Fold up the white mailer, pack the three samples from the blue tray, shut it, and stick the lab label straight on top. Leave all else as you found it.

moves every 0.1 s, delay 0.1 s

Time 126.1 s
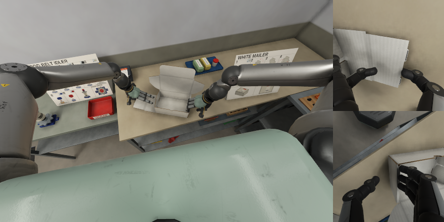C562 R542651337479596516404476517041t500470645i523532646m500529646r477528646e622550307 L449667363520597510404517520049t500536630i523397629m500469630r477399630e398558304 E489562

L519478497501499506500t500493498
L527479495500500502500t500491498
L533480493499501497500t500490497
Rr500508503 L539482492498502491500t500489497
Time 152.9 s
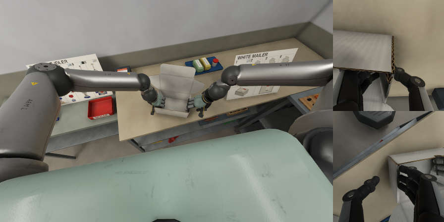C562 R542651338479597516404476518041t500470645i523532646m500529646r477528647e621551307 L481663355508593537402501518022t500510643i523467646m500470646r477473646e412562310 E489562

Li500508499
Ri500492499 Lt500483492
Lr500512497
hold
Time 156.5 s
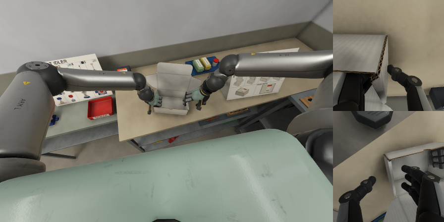C562 R535643347476596514405474518064t500461645i523539646m500542648r477538646e616547311 L476663355508593537402501518011t500505643i523474646m500476646r477479646e408560308 E489562

R464492529499500506500m500496499e474498524 L500500498m500507498
R460498525498500506500i500499500e471500525 Lt500491496i500505499m500508498r500511496
R457504519498499506500
R454507516498498506500m500499500
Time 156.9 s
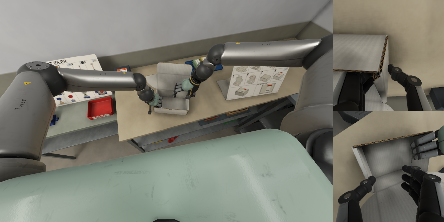C562 R521641357469594511408467519061t500460645i523539646m500539647r477538646e607547319 L476663355508593536402501518011t500505644i523474646m500476646r477479646e408560308 E489562

R454509514498499505500i500499500
R457509513498499505500
R466511508
R476512504
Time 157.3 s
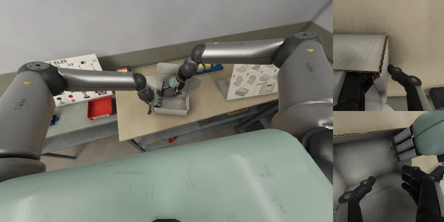C562 R502646364462592507410461518060t500460645i523539646m500538647r477538646e593551328 L476663355508593536402501518011t500505644i523474646m500477646r477479646e408560308 E489562

R487507501500500501500
hold
R500499499
hold
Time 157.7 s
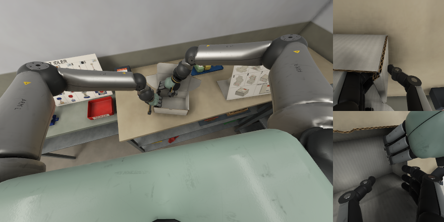C562 R497648365461592507410460518060t500460645i523539646m500538647r477538646e587554330 L476663355508593536402501518011t500505644i523474646m500477646r477479646e408560308 E489562

hold
R494499499505502499500
R489500500509503498500e490499504
R488502500507503498500
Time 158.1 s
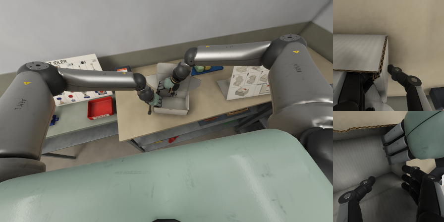C562 R496649365462592512410460518060t500460645i523539646m500538647r477538646e587554330 L476663355508593536402501518011t500505644i523474646m500477646r477479646e408560308 E489562

R490504500504502499500
R493508499
R498510499
R502511499
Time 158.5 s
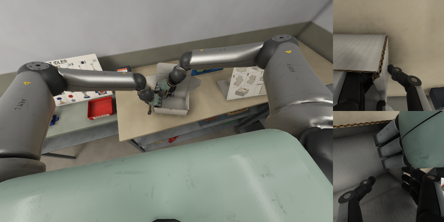C562 R492651366463591517410461518060t500460645i523539646m500538647r477538646e583555332 L476663355508593536402501518011t500505644i523474646m500477646r477480646e408560308 E489562

R505515498
R507519498i500497501
R507523498i500494501 Lt500487494i500504499
R506521498i500490502m500493500 Lt500485493i500504499m500504499
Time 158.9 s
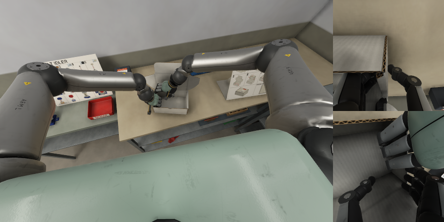C562 R493654367459590518412457517067t500460645i523548645m500545647r477538646e586559331 L476664356508593537402501518006t500505644i523478645m500482644r477485644e408561309 E489562

Ri500486502m500490500 Lt500483491i500505499m500504499r500506498
R504515499i500480502m500492500 Li500504499
Ri500474502m500499500 Lt500482491i500507499m500506499r500506499
Ri500470501
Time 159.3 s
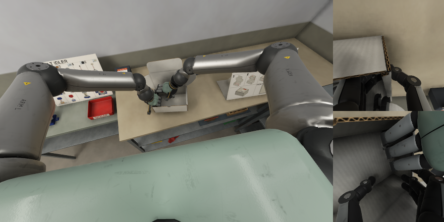C562 R493656366459589517412456517058t500461645i523556645m500537647r477538646e587559331 L476664356508593536402501518005t500505644i523478645m500482645r477486644e408560309 E489562

R506512499i500467501 Lr500505499
R508511499i500464500 Lt500481490i500507498m500506498
R510512499i500460499
R510512498i500459498
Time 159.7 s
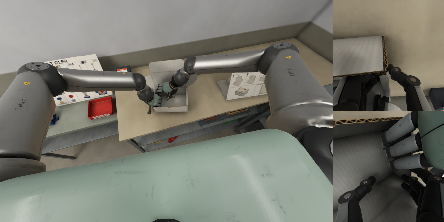C562 R494655367458589517412455517059t500461645i523553646m500537647r477538646e588559330 L476664356508593537402502518005t500504645i523478645m500482645r477485645e408561309 E489562

R510513498i500457496 Lm500507498
R510514498i500457495 Li500509498m500510497r500509497
Ri500458494 Lt500485493i500507498m500509497r500509497
Ri500456493 Lt500490496i500505499m500507498r500507498
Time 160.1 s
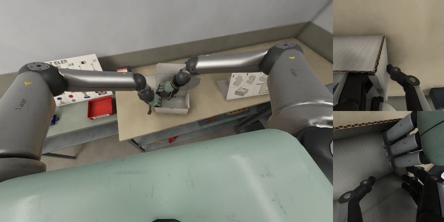C562 R496654367457589517413455517059t500461645i523547647m500537647r477538646e589559330 L476663356508593537402502518004t500503644i523478646m500481646r477483646e408561309 E489562

Ri500455492 Li500505498
hold
Ri500455491 Lt500487493i500507497m500509497r500509497
Ri500455490 Lt500485492i500509497m500510496r500510497
Lt500488494i500507498m500508497r500508497
Ri500454489 Lt500496498i500502499m500503499r500503499
Lt500501500i500499500m500499500r500499500
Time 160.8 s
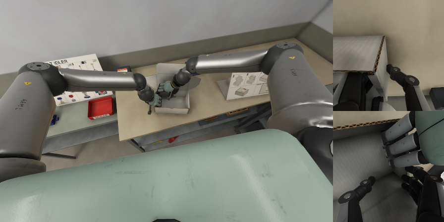C562 R495654367457589517413454517059t500461645i523545647m500537647r477538646e589559330 L477663356508593537402501518005t500502645i523478646m500480646r477483646e408561309 E489562

hold
Ri500455489 Lt500501500i500499500m500499500
Lt500501500r500499500
Ri500455488 Lt500504500i500497500m500498500r500497500
Lt500509500i500493500m500493500r500493500
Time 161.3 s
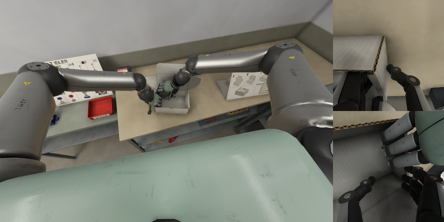C562 R495654367457589517413455518059t500460645i523544646m500537647r477538646e589559330 L476663356508593537402502518010t500505645i523475646m500477646r477479646e408560309 E489562

Ri500455488 Lt500515500i500489500m500489500r500490500
Ri500455488 Lt500520500i500488500m500488500r500489500
Lt500518500i500490501m500491500r500491500
Li500495500r500495500
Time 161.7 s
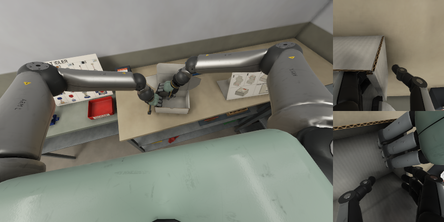C562 R495654367457589517413455518059t500460645i523544646m500537647r477538646e589559330 L477663356508593537402502518036t500520645i523464646m500467646r477469646e409560309 E489562

Li500499500m500499500r500499500
Li500501500m500501500r500501500
L501500500500499500500i500502500m500502500r500502500
L505500500500495500500t500501500i500503500m500503500r500503500
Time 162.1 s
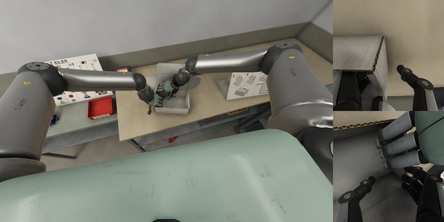C562 R495654367457589517413455518059t500460645i523544646m500537647r477538646e589559330 L476663356508593537402502518047t500529645i523461646m500464646r477467646e408560309 E489562

L508498498499490500500i500503500m500503500r500503500
L508486495496491499500i500503500m500503500r500503500
L504472493494495497500i500503500m500503500r500503500
L499466492491498496500i500503500m500503500
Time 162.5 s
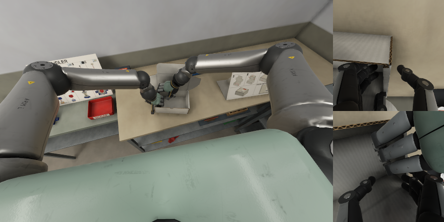C562 R495654367457589517413455518059t500460645i523543646m500537647r477538646e589559330 L479657354506594533400505506044t500529645i523465646m500468646r477471646e410559310 E489562

L495469491489500495500i500504500m500503500
L493475492488502493500m500503500e482486494
L491484493488502492500i500503500e480491492
L488493495490501492500i500503500e480496491
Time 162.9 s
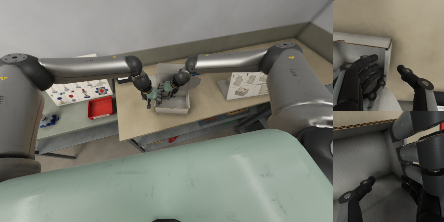C562 R495654367457589517413455518059t500460645i523543646m500537647r477538646e589559330 L476647350514597519401513506041t500529645i523468646m500471646r477472646e405554308 E489562

L487500497492501494500i500503500e483502491
L491501499i500503500
hold
hold
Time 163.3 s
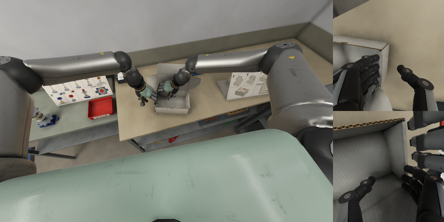C562 R495654367458589517413455518059t500460645i523543646m500537647r477538646e589559330 L472646348522597510402521505040t500529645i523472646m500471646r477472646e398553305 E489562

hold
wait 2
L501501500
hold
Ri500456489
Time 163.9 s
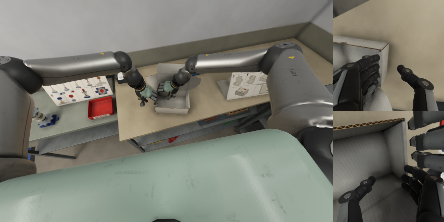C562 R495654367457589517413455518059t500460645i523543646m500537647r477538646e589559330 L472646348521597510402521505040t500529645i523472646m500471646r477472646e398553305 E489562

hold
hold
L502506501499500500500
L502511501
L502514501499500500500
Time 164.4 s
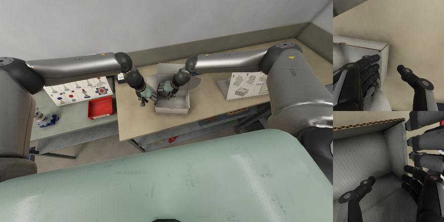C562 R495654367458589517413455518059t500460645i523543646m500537647r477538646e589559330 L472648348521597509402521505040t500529645i523472646m500471646r477472646e398554305 E489562

L502512501499500500500
L501510501
Li500500502
Ri500458490
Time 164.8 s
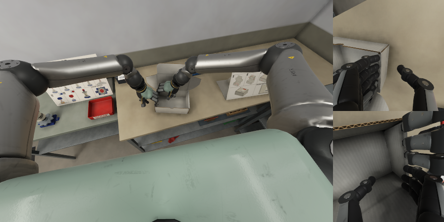C562 R497656367460590517412457518059t500460645i523527644m500538647r477538646e589559331 L473651349523597507403522505040t500529645i523473644m500471646r477472646e399556306 E489562

Ri500510504 Li500499503
Ri500525508 Li500498504
Ri500527508 Li500497504
R501497499i500521503 L499505500t500502499i500495504m500499500r500498500
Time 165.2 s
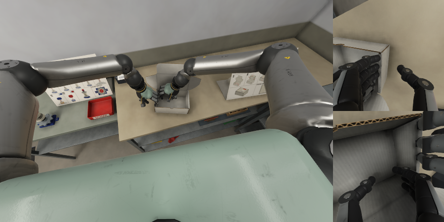C562 R498658366463591517410460518060t500460645i523525645m500538647r477538646e587560331 L473650348523597506403523505040t500529645i523473645m500472646r477472646e399556305 E489562

R504483497502498499500i500513502e505486500 L499491500t500503500i500494504m500498500
R508468495503496499500 L497474500502499502500i500494504r500498500
R515461491504496497500 L490461499504499501500i500498500
R522460487505496494500i500501500 L482460498506499501500i500501498
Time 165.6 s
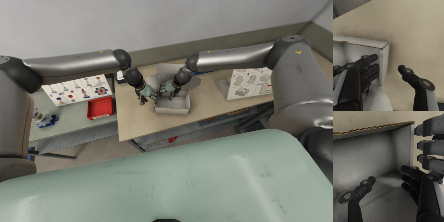C562 R500649364464591519409461513060t500460645i523537647m500538647r477538646e590554328 L471643348522597508402521505044t500532645i523467649m500470646r477470646e398553303 E489562

R526462485505496492500 L486475497i500502498
R526466486505496492500
R518479493503497495500e508484495
Re499491500
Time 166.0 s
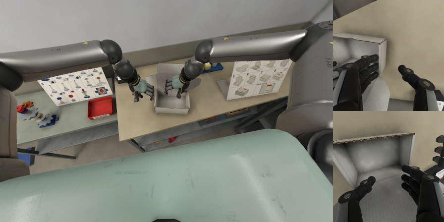C562 R511633359472593524405470505060t500460645i523538647m500538647r477538646e598544326 L467634348521597513402520505044t500532645i523469647m500470646r477470646e392547301 E489562

L500500500
R499500499
hold
hold
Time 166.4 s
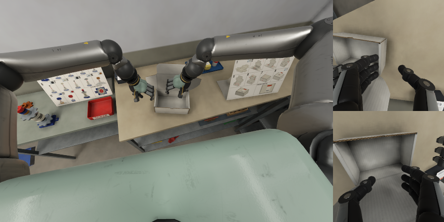C562 R511633359472593524405471505060t500460645i523538647m500538647r477538646e599541325 L467635348521597512402520505044t500532645i523469647m500470646r477470646e392547300 E489562

hold
hold
L499500499
L499499498
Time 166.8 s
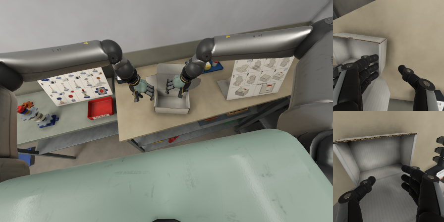C562 R511633359472593524405470505060t500460645i523538647m500538647r477538646e599541325 L467635348521597513402520505044t500532645i523469647m500470646r477470646e392547301 E489562

hold
hold
hold
R522498491497507499500t500497500i500503500m500503500r500503500e499501502 L480491494504496500500e481493487
R545497484495513499500 L459483489508492501500e463489472
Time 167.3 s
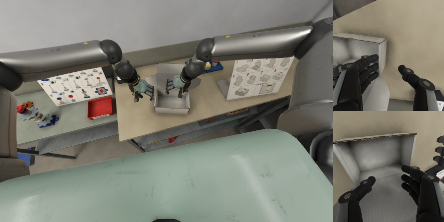C562 R511633359472593524405471505060t500460645i523538647m500538647r477538646e599542325 L467634348521597513402520505044t500532645i523469647m500470646r477470646e391547300 E489562

R554496480495515501500m500503500 L450478486510491501500e458490464
R553497480495514500500 L453479485510492501500e462493462
R552498485494515499500 L453478488510492501500
R553501490494515499500 L452480489510492501500
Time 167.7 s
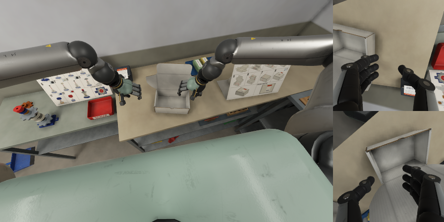C562 R535631351478595521408473529065t500458645i523541647m500541647r477541646e618542310 L445625343516594530402519495045t500532645i523469647m500470646r477470646e370542281 E489562

R554503495494515499500 L451480490510491500500
R552503499495515498500 L453480489510492500500
R554505503495515498500e516500475 L452479488510492500500
R555506506495515498500e514502478 L456481488509492500500
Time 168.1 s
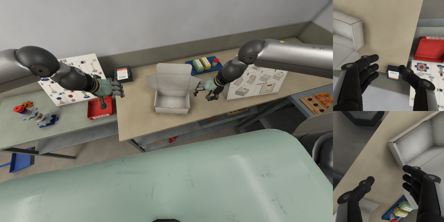C562 R556633349483597518416476549065t500458645i523541647m500541647r477541646e628544298 L426617339512589544403520487045t500532645i523469647m500470646r477470646e360542263 E489562

R555507509496515498500e510503481 L473488493506495500500
R552508508496514498500 L491496497
R531504506498509498500
R510502502
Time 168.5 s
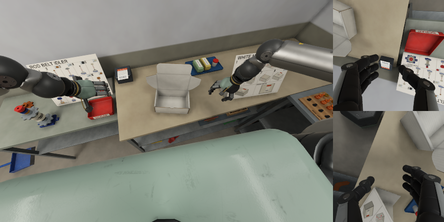C562 R582637353489598514430483570065t500458645i523541647m500541647r477541646e633546289 L414612337509584553404522482045t500532645i523469647m500470646r477470646e355543249 E489562

R500499500
R498498498500500500500
hold
hold
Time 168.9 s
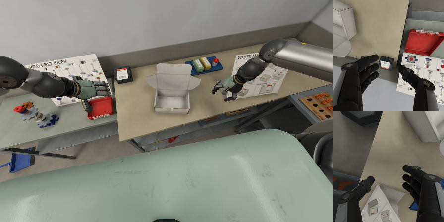C562 R583637352490599514431483570065t500458645i523541647m500541647r477541646e633545288 L414612337509585553404521482045t500532645i523469647m500470646r477470646e355543248 E489562

hold
R500495500e499495503 L500495500e501494503
R500487499e499487503 L500487500e501486502
R500478499e499480502 L500478499e501480502
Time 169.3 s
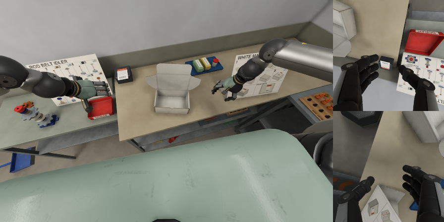C562 R583637353490599514431483570065t500458645i523541647m500541647r477541646e633544288 L414612337509585553404521482045t500532645i523469647m500470646r477470646e355541249 E489562

R500473498e499479501 L500474498e501478502
R500478498e499482502 L500478498e500481502
R500481498e499481503 L500480498e500481502
R500479500e499478503 L500479499e500479502
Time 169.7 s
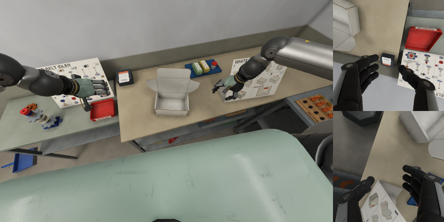C562 R583635353490599514431483570065t500458645i523541647m500541647r477541646e633545288 L414610337509585553404521482045t500532645i523469647m500470646r477470646e355542249 E489562

R499480500e498478503 L500481499e500479502
R499488499e498484503 L500489499e500485502
R500496498
hold
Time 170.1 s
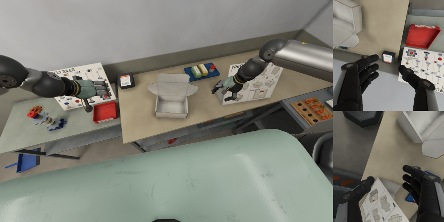C562 R582637353490599514431483570065t500458645i523541647m500541647r477541646e633546288 L414613337509585553404521482045t500532645i523469647m500470646r477470646e355543249 E489562

hold
hold
hold
B500498503
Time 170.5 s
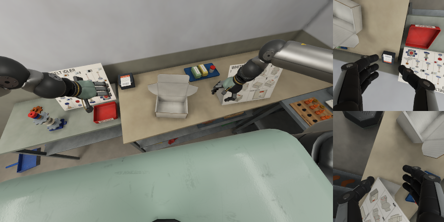C562 R583637352490599514431483570065t500458645i523541647m500541647r477541646e633546288 L414613337509585553404521482045t500532645i523469647m500470646r477470646e355543249 E489562

B500491511
B499482524
B499472537
B499463548
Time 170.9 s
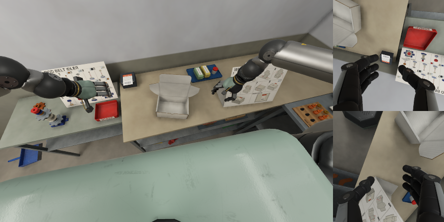C562 R583637352490599514431483570065t500458645i523541647m500541647r477541646e634546286 L415613337509585553404522482045t500532645i523469647m500470646r477470646e355543251 E489562

B499456556
B499451563
B500446570
B500443575
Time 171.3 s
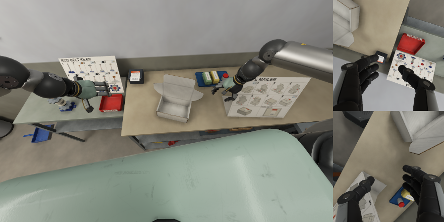C562 R583637353490599514431483570065t500458645i523541647m500541647r477541646e632546284 L414613337509584553404521482045t500532645i523469647m500470646r477470646e352543253 E489562

B500444574
B501443576
B501445573
B500447569
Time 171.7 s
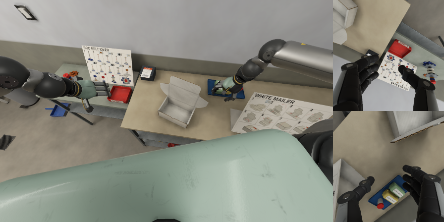C562 R583637353490599514431483570065t500458645i523541647m500541647r477541646e633546289 L414613337509585553404521482045t500532645i523469647m500470646r477470646e355543249 E489562

B499454559
B499461551
B499468543
B499477531
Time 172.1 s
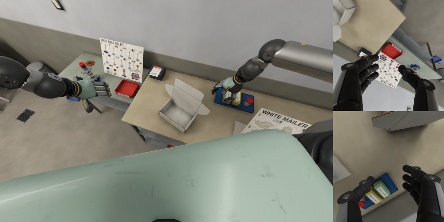C562 R582638353490599514431483570065t500458645i523541647m500541647r477541646e631546286 L414613337508585553404521482045t500532645i523469647m500470646r477470646e352543251 E489562

B499486519
hold
hold
R519504500499505498500 B500500500
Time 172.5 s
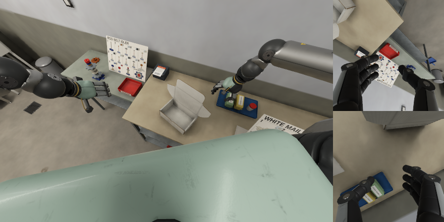C562 R582637352490599514431483570065t500458645i523541647m500541647r477541646e633546288 L414613337509585553404521482045t500532645i523469647m500470646r477470646e354543248 E489562

R542511502498510497500
R553515503497511497500
R553515504498511496500
R551514503498511496500
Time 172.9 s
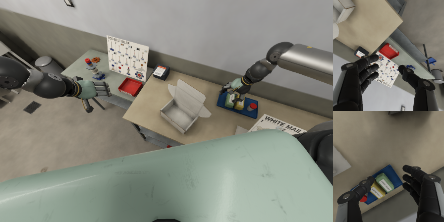C562 R600642354496599511440489579065t500458645i523541647m500541647r477541646e635547285 L414613337509585553404521482045t500532645i523469647m500470646r477470646e355543249 E489562

R550513503498512496500
R548513503499512495500
R547513503499511495500
R549514503499511495500
